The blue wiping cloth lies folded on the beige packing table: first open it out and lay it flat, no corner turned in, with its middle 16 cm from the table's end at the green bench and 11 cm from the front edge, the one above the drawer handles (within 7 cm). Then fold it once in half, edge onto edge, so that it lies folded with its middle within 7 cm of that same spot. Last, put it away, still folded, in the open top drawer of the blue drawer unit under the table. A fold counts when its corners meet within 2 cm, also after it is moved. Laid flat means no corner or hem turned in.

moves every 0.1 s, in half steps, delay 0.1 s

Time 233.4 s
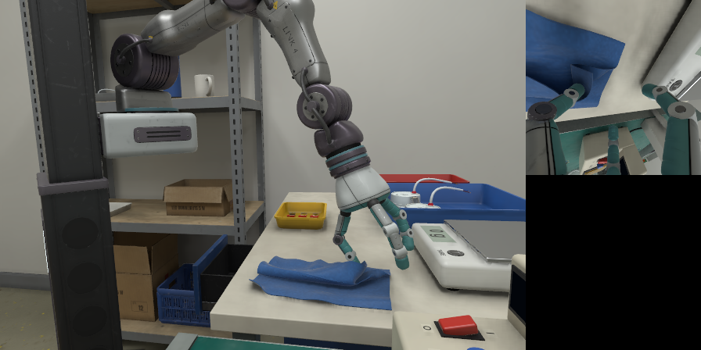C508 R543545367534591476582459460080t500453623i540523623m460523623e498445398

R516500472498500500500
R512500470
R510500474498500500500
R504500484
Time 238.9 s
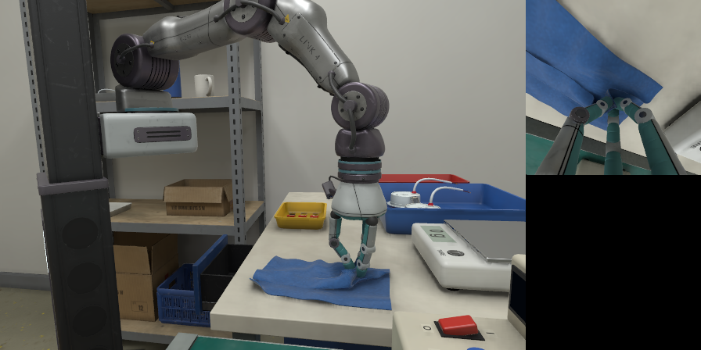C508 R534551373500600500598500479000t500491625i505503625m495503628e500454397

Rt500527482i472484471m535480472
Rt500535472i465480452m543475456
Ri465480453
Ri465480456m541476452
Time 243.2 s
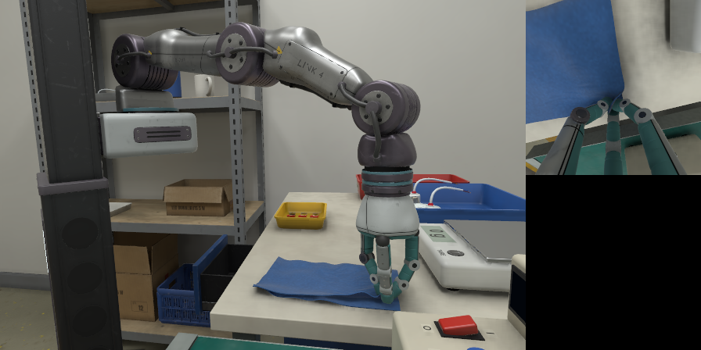C508 R539553355503600497551496414000t500492625i503502622m498501627e496474391

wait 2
Rt500533473i467481462m541476453
Rt500525481i474485475m532481468
Rt500508493i493496493m511494488
Rt500494498i508505500m490506497
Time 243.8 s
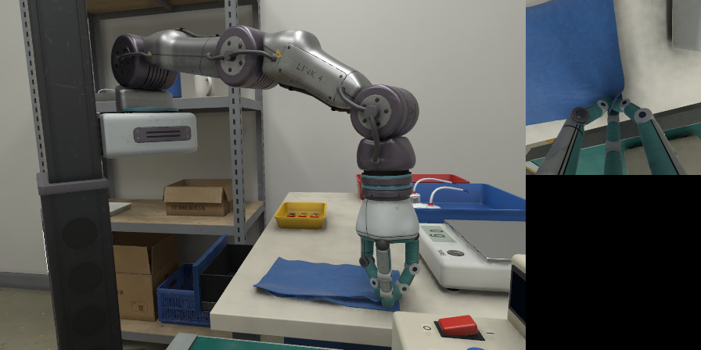C508 R539553355504600497551496414000t500492625i503502622m498501627e496474391

Rt500493499i511506501m486508498
Rt500492500i512507502m487507496
Rt500495500i508504502m493504498
Rt500499500i502501501m499501499
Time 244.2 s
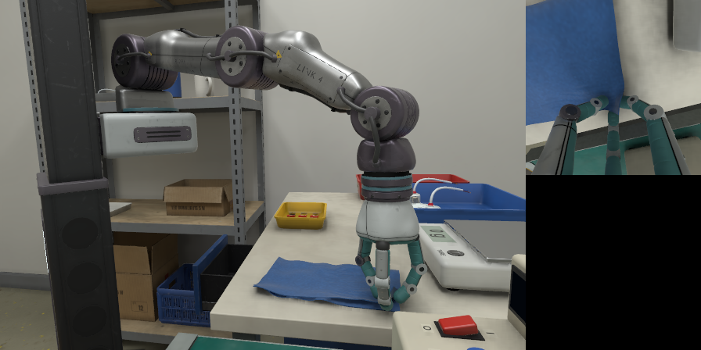C508 R539554355504600497551496414017t500484623i513507623m487508623e496474391

hold
Rt500504499i496497498m503498499
Rt500508497i490494495m509495496
Rt500510496i487493493m511493494
Rt500497501i503502501m498501501
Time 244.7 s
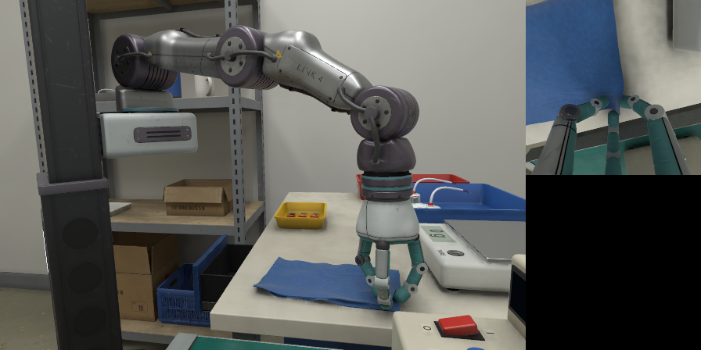C508 R539553355504600497551496414012t500487622i511506622m488507622e496474392

Rm494503503
Rt500492503i509505504m492505504
R498482502t500485501i515508502m486508502
R498458502t500475500i522513501m478513501
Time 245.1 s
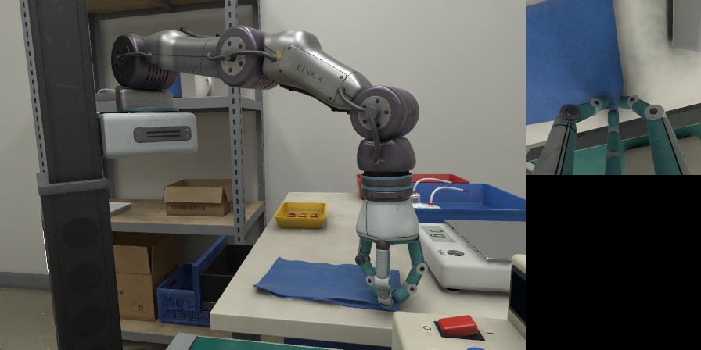C508 R539553355504600497551496414018t500484623i513508623m487508623e497473391

R488444512500492500500t500477500i520512500m480512500
R472444528500478502500
R458456542500470504500
R452476546502466504500
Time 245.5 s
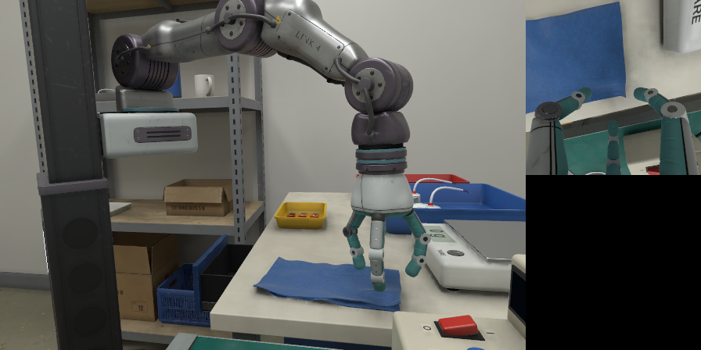C508 R535543359504600497559495420065t500460623i534520623m466519623e496453392

R450490548502464504500
R450496548502464504500
R450494548502464504500
R452494546502466504500
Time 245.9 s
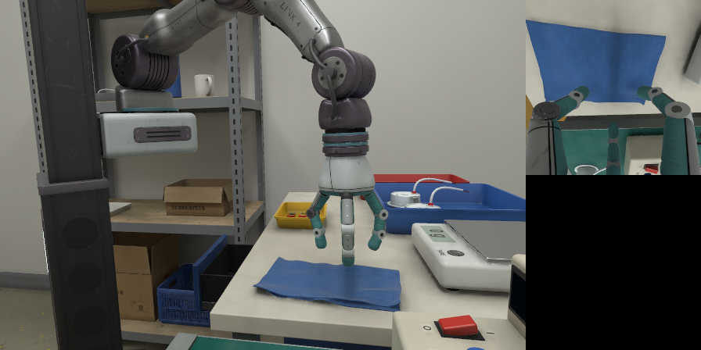C508 R527541367502600498575497434068t500459623i535520623m465520623e495443394

R460496540502470504500
R468498532502476504500
R480498520502486502500
hold
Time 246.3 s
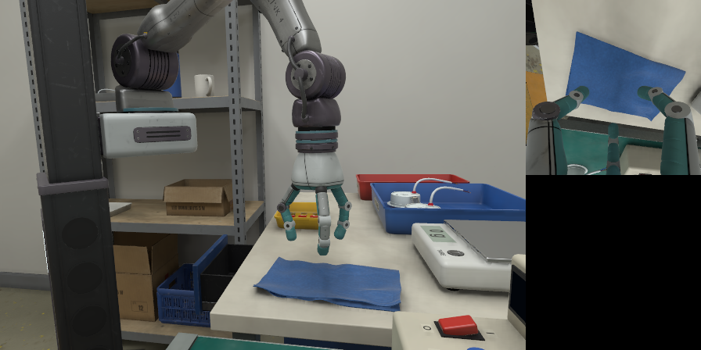C508 R518540375501600500588499452068t500459623i535520623m465520623e493436396

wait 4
R500500500
hold
hold
R502504500
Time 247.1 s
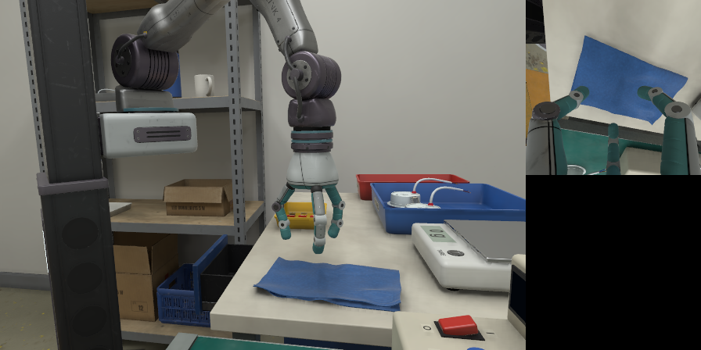C508 R517540376500600500589500454068t500459623i535520623m465520623e493436396

R506524500
R510548498
R510560498
R510558498
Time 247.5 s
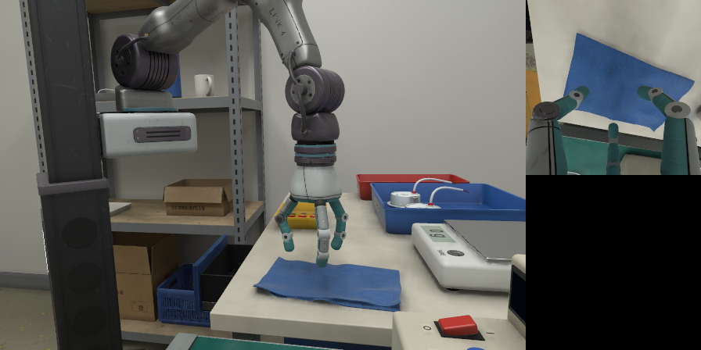C508 R519548375500600500589500454068t500459623i535520623m465520623e495443395

R504544500
R498530506
R492514518
R486504534
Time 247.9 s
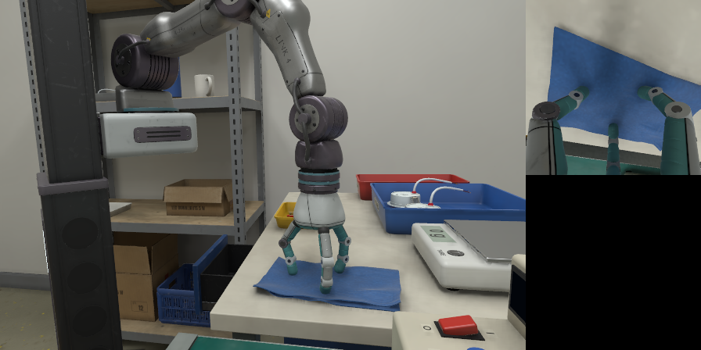C508 R519555376500600500589500454069t500459623i535520623m464521623e497448394

R482504542
R482504544
R482502542
R482500542m502499501
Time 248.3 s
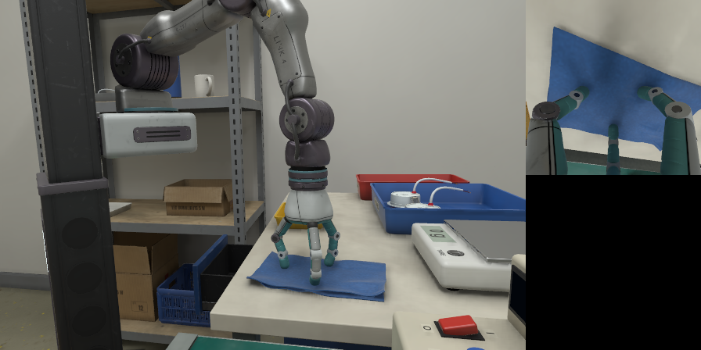C508 R517555383501600500589499454069t500459623i535520623m463521623e498446397

R484490534
R490478524
R500464508500508502500
R510460496500520502500
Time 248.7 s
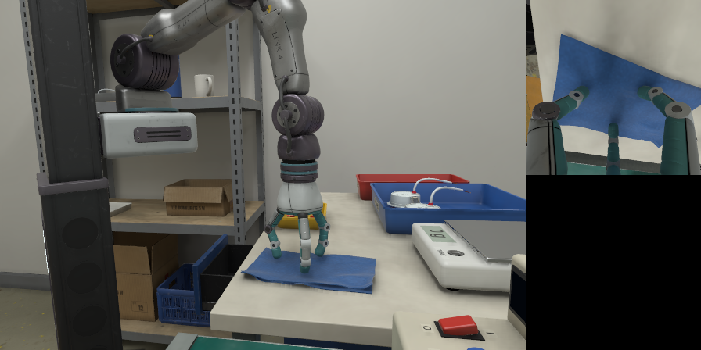C508 R515551389500600500588500452068t500459623i535520623m465520624e498440400

R516470488500530500500
R520484484500536500500
R524492482500540500500
R524494482500542500500
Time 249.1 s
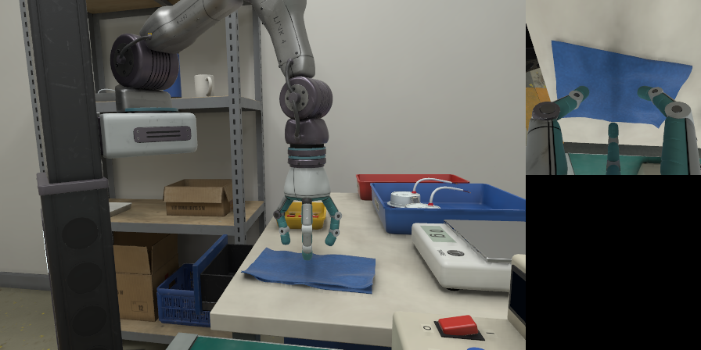C508 R518547386500600500576500435068t500459623i535520623m465520624e497438401

R522494482500540500500
R522494482500540500500
R522494482500540500500
R522494482500540500500
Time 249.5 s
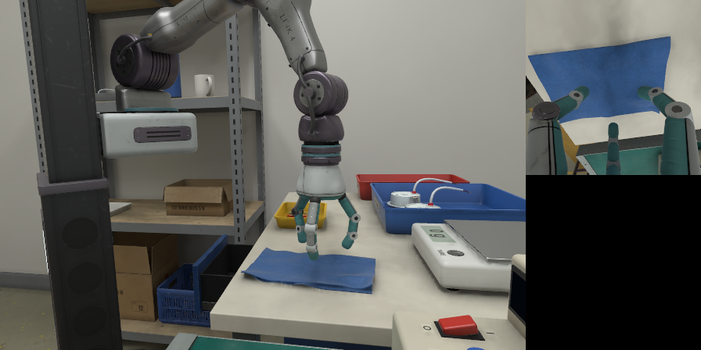C508 R522545383500600500555500416068t500459623i535520623m465520624e498440400

R522494482500540500500
R522494482500538500500
R518494486500532500500
R512496490498524500500
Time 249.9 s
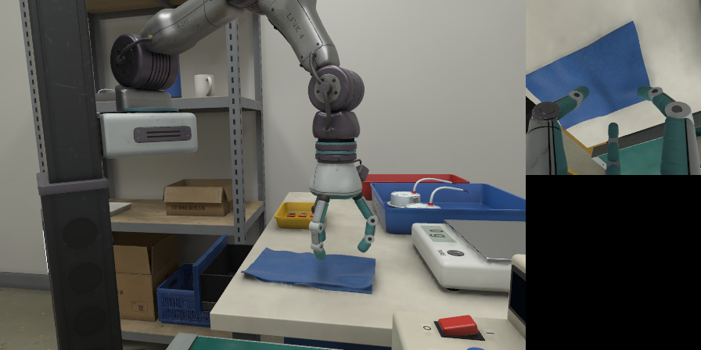C508 R527544379499600500530501405068t500459623i535520623m465520624e498443399

R506498494
R502498498500504500500
hold
R500500502
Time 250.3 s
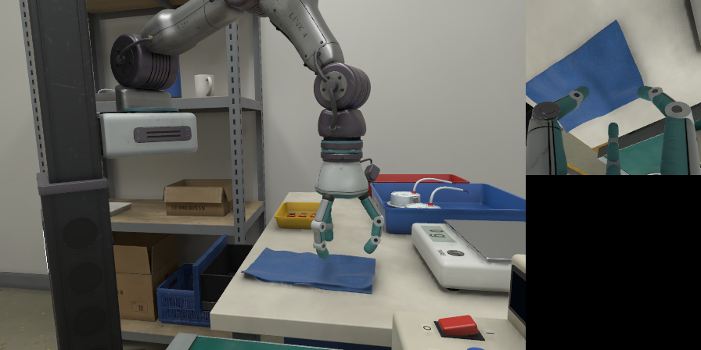C508 R528544377499600501522501402068t500459623i535520623m465520624e498444399

Rt500506500i495497500m505497500
R502500500500510498500t500512500i490494500m510494500
R504500496498520500500t500512500i490494500m510494500
R508502492500530500500t500506500i495497500m504498499
R508502490500534500500t500510497i488493497m513493496
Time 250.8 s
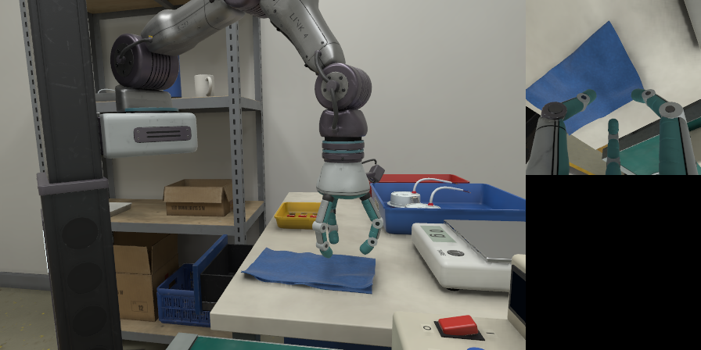C508 R529544377500600500513500401048t500470624i527516623m473515624e498444399

R510502490500538500500t500504500i496498500m504498500
R510502490500538500500t500510497i489494496m512493496
R510502490500538500500t500499501i501501501m499501501
R510500490498538500500m497501501
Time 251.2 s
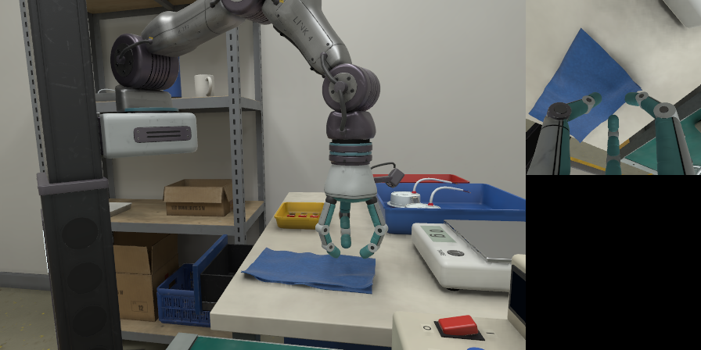C508 R531545374499600501483500401029t500478622i518511621m483510621e499447398

R510502490498538500500
R510502492500538500500
R508502494500530500500
R506500496500522500500
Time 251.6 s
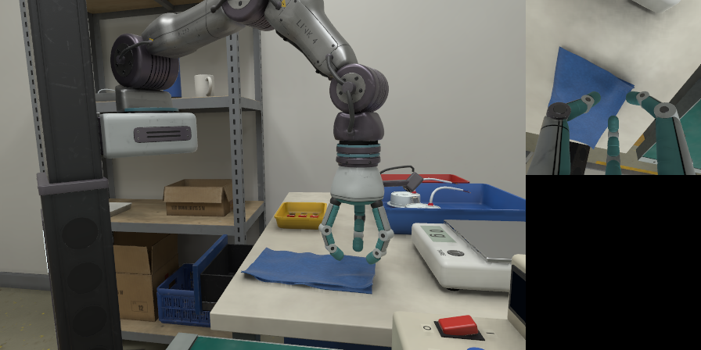C508 R533545372499600500461500408038t500474623i522513623m478513623e499450397

hold
hold
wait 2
R496500504500490498500t500494500i505503500m495503500
R490500508500480498500t500482500i516509500m484509500
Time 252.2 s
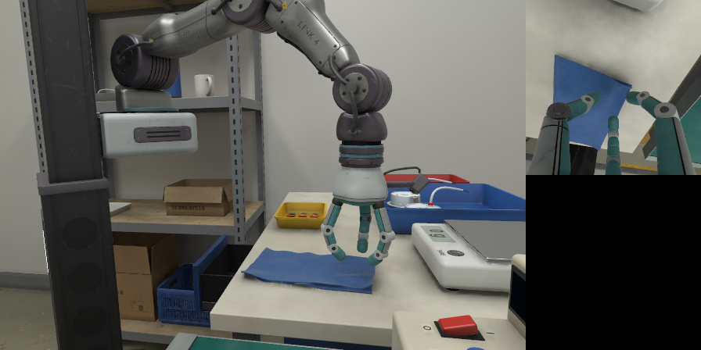C508 R534545372499600500455500411038t500474623i522513623m478513623e499451397

R486500512500470500500t500473500i523513500m477513500
R482502516500464500500
R482502516500460500500
R482502516500460500500
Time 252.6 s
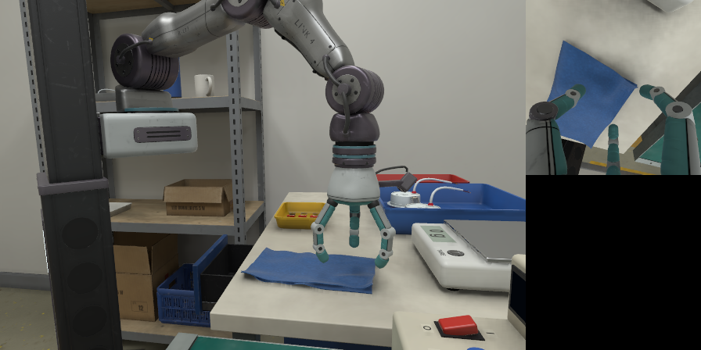C508 R531546374500600500476500403087t500449623i543525623m457525624e499447397

R482500516500460500500t500499500
R482500516500460500500
R482502516500460500500
R482502516500460500500
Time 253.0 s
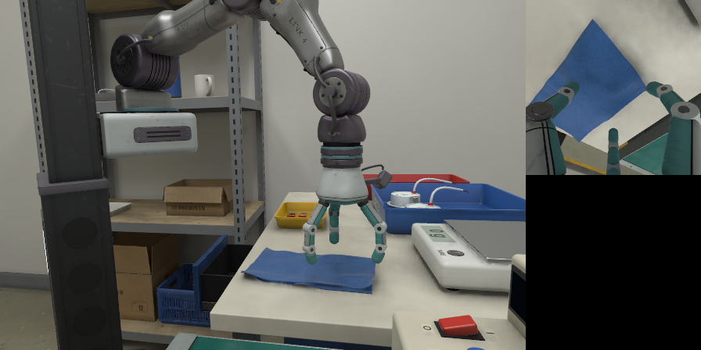C508 R527546377500600500504500400092t500447623i545526623m455526623e498444398

R482502516500460500500
R482502516500460500500
R484502516500460500500
R484500516500462500500
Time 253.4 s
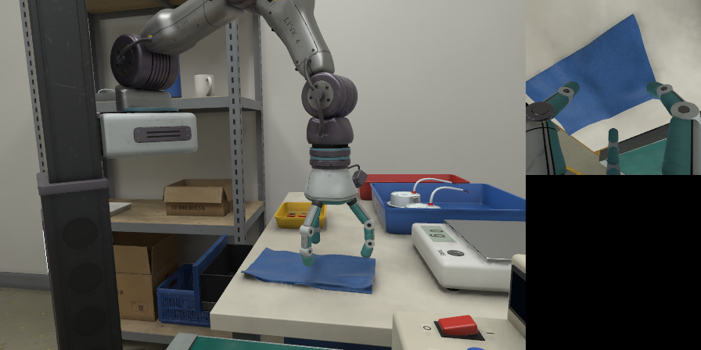C508 R524547380500600500529500404092t500447623i545526623m455526623e498443399

R482500516500462500500
R482502516500460500500
R482502516500460502500
R482502516500460502500
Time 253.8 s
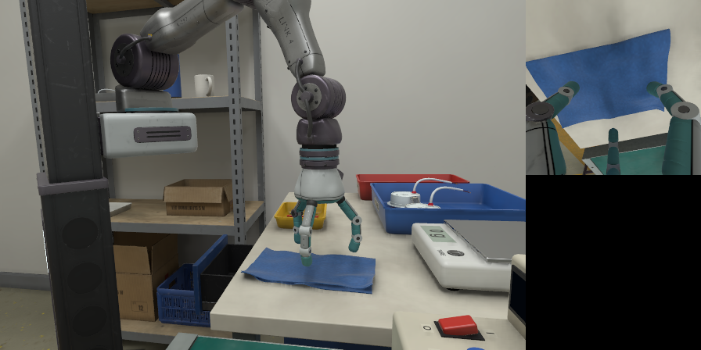C508 R521547383500600500554500416092t500447623i545526623m454526623e497441400

R482504514500462500500
R484508514500464500500
R488522510500472500500
R492536508500484500500
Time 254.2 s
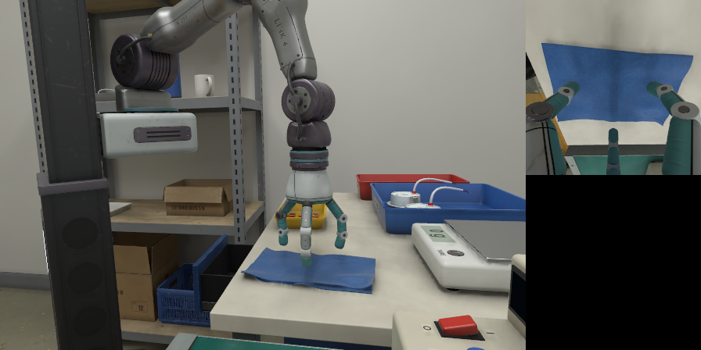C508 R517548386500600500575500434092t500447623i545526623m454526623e497440400

R494536504500494500500
R494526504
R482512504
R470504506
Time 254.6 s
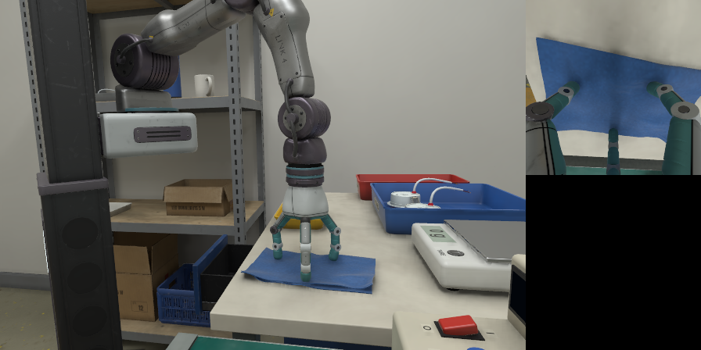C508 R516555387500600500580500440093t500447623i546526623m454527623e499444399

R462502508
R462502510
R466496508
R470484506
